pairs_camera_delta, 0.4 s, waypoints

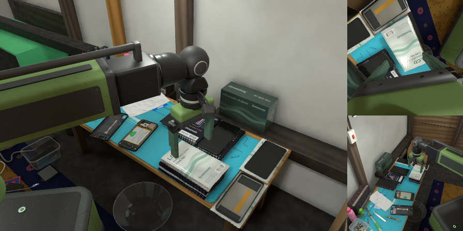R 52 80 778, 3 79 61, -81 38 -45, 110. Camera 635, -3 -79 -61

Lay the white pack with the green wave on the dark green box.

position x=+7 y=+16 z=-22 rotation rx=-0.7 ry=-10.9 rz=-8.2
